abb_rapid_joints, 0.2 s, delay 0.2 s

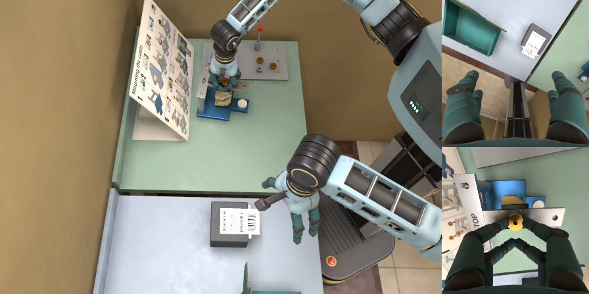R joints -48 105 19 95 -82 60 47, 415 -478 143, 0 -1 -100, -81 58 0, 18, tips 18 -17 130, 19 18 131, -19 5 126, -19 -5 127. L joints 109 13 -94 70 -73 97 -33, 519 32 386, 0 0 -100, 0 -100 0, 112, tips 19 66 131, 19 -66 131, -19 -66 131, -19 66 131. Torso joints 851. Camera 774 197 1139, -22 -42 -88, -90 43 2
T_ROB_R: MoveAbsJ [-47.8,105.0,19.1,94.7,-81.6,60.1,46.8], vmax, fine, tool0;
T_ROB_R: g_MoveTo 18.3;
T_ROB_R: Set_thumb [18.5,-16.9,129.9];
T_ROB_R: Set_index [18.6,17.7,130.8];
T_ROB_R: Set_middle [-18.6,4.8,126.4];
T_ROB_R: Set_ring [-18.6,-5.5,126.6];
T_ROB_L: MoveAbsJ [108.6,13.2,-93.9,69.9,-73.2,96.6,-33.0], vmax, fine, tool0;
T_ROB_L: g_MoveTo 111.7;
T_ROB_L: Set_thumb [18.6,66.1,131.0];
T_ROB_L: Set_index [18.6,-66.1,131.0];
T_ROB_L: Set_middle [-18.6,-66.1,131.0];
T_ROB_L: Set_ring [-18.6,66.1,131.0];
Set_torso [851.0];

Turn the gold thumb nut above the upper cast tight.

T_ROB_R: MoveAbsJ [-49.9,108.2,18.2,89.7,-76.4,57.7,99.0], vmax, fine, tool0;
T_ROB_R: g_MoveTo 3.4;
T_ROB_R: Set_thumb [18.5,4.7,119.9];
T_ROB_R: Set_index [18.6,-16.6,112.2];
T_ROB_R: Set_middle [-18.6,-15.0,114.3];
T_ROB_R: Set_ring [-18.6,14.3,113.7];
T_ROB_L: MoveAbsJ [108.5,13.2,-93.9,69.8,-73.2,96.6,-33.1], vmax, fine, tool0;
